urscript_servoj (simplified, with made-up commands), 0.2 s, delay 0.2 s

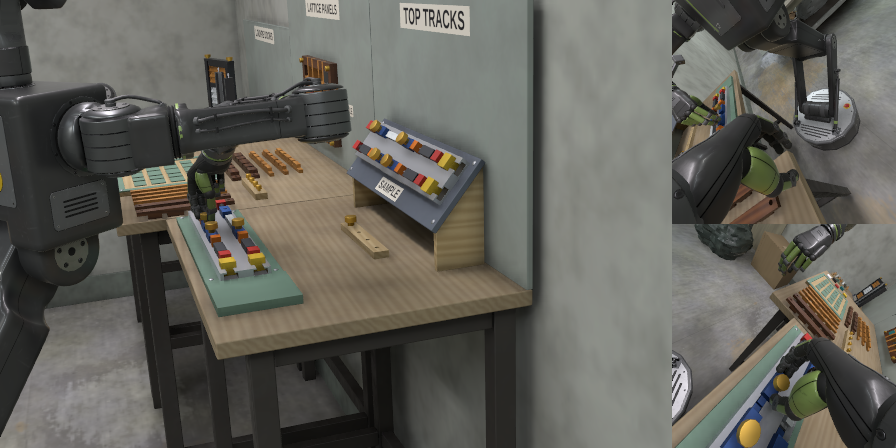R joints 93 42 -100 123 76 -47 18, 382 -31 64, 0 -1 -100, 38 93 -1, 30, tips 15 24 125, 24 69 125, 6 69 125, -10 40 64, -22 39 57. L joints 87 62 -91 86 124 -97 -106, 403 322 66, 0 0 -100, 66 75 0, 30, tips 15 -24 124, 24 -69 125, 6 -70 125, -10 -40 66, -21 -39 60. Torso joints 384. Base. Camera -781 -1276 516, 75 59 -28, 60 -80 -6
right: servoj([1.6217, 0.7294, -1.7394, 2.1443, 1.3344, -0.8240, 0.3185])
right: rq_move(175)
right: set_thumb([0.015, 0.024, 0.125])
right: set_index([0.024, 0.069, 0.125])
right: set_middle([0.006, 0.069, 0.125])
right: set_ring([-0.010, 0.040, 0.064])
right: set_little([-0.022, 0.039, 0.057])
left: servoj([1.5130, 1.0812, -1.5839, 1.4990, 2.1650, -1.6962, -1.8524])
left: rq_move(174)
left: set_thumb([0.015, -0.024, 0.124])
left: set_index([0.024, -0.069, 0.125])
left: set_middle([0.006, -0.070, 0.125])
left: set_ring([-0.010, -0.040, 0.066])
left: set_little([-0.021, -0.039, 0.060])
set_torso([0.384])
set_base([0.000, 0.000, 0.0000])

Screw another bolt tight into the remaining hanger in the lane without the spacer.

right: servoj([1.5024, 0.6515, -1.5825, 1.8737, 1.9033, -1.0238, -0.7137])
right: rq_move(202)
right: set_thumb([0.015, 0.030, 0.125])
right: set_index([0.024, 0.065, 0.125])
right: set_middle([0.006, 0.064, 0.125])
right: set_ring([-0.010, 0.041, 0.067])
right: set_little([-0.022, 0.039, 0.060])
left: servoj([1.5138, 1.0809, -1.5836, 1.4990, 2.1654, -1.6973, -1.8516])
set_base([0.000, 0.000, -0.0004])
